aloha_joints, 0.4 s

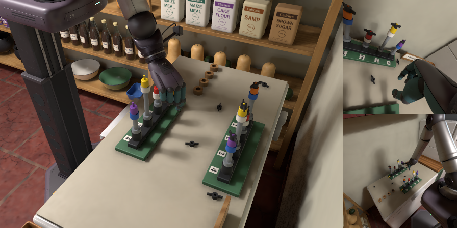R joints 18 50 12 112 38 -25 -30, 551 -88 190, 2 -1 -100, 91 -41 3, 15, tips 15 26 124, 15 68 125, 6 43 74, -10 40 66, -21 40 59. Torso joints 932. Base. Camera 870 -681 739, -36 66 -66, 88 48 0
[0.322, 0.871, 0.207, 1.956, 0.660, -0.440, -0.529, 0.15, 0.015, 0.026, 0.124, 0.015, 0.068, 0.125, 0.006, 0.043, 0.074, -0.010, 0.040, 0.066, -0.021, 0.040, 0.059, 0.932, 0.000, 0.000, 0.000]

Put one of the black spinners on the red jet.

[0.070, 1.169, 0.107, 1.640, 1.137, -0.542, -0.575, 0.16, 0.015, 0.026, 0.124, 0.015, 0.068, 0.125, 0.006, 0.044, 0.073, -0.010, 0.041, 0.065, -0.022, 0.040, 0.059, 0.932, 0.000, 0.000, 0.000]
